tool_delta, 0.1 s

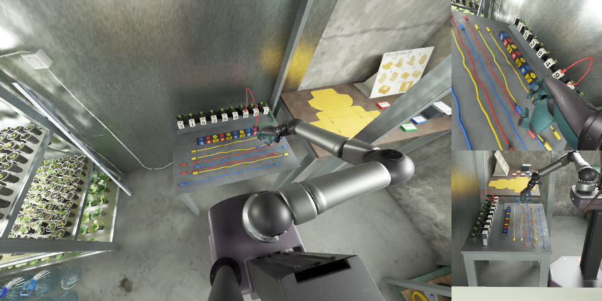R 220 757 530, -7 100 -6, -73 -1 69, 11, tips 18 28 107, 18 65 108, 6 43 75, -10 40 66, -21 39 59. Base. Head -12 58. Camera 854, 0 85 53, 100 0 0

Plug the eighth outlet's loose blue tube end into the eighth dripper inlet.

R494500516496516526501t500500500i500500500m500500500r500500501l500500500 B500500500
